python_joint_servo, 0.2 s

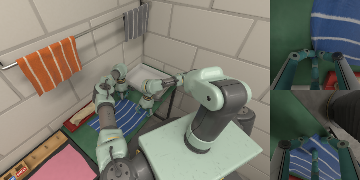R joints 71 27 -85 114 104 -106 -14, 430 -61 836, 5 10 -99, -68 73 4, 40, tips 0 -29 147, 22 13 145, -25 14 147. L joints 87 -3 -112 39 136 -96 46, 607 22 836, -10 4 -99, -91 40 10, 1, tips 0 9 143, 7 -3 142, -7 -4 142. Torso joints 347. Base. Camera -64 210 1625, 64 -27 -72, -42 -91 -3
right.servo_j([1.243, 0.477, -1.479, 1.987, 1.820, -1.853, -0.247])
right.gripper.move(0.040)
right.move_thumb(0.000, -0.029, 0.147)
right.move_index(0.022, 0.013, 0.145)
right.move_middle(-0.025, 0.014, 0.147)
left.servo_j([1.521, -0.057, -1.948, 0.689, 2.367, -1.668, 0.806])
left.gripper.move(0.001)
left.move_thumb(0.000, 0.009, 0.143)
left.move_index(0.007, -0.003, 0.142)
left.move_middle(-0.007, -0.004, 0.142)
torso.move(0.347)
base.move(0.000, 0.000, 0.000)

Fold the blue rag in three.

right.servo_j([1.239, 0.477, -1.480, 1.986, 1.816, -1.851, -0.250])
right.gripper.move(0.018)
right.move_thumb(0.000, -0.018, 0.143)
right.move_index(0.010, 0.006, 0.140)
right.move_middle(-0.010, 0.006, 0.141)
left.gripper.move(0.027)
left.move_thumb(0.000, -0.015, 0.127)
left.move_index(-0.021, 0.012, 0.117)
left.move_middle(0.022, 0.012, 0.117)
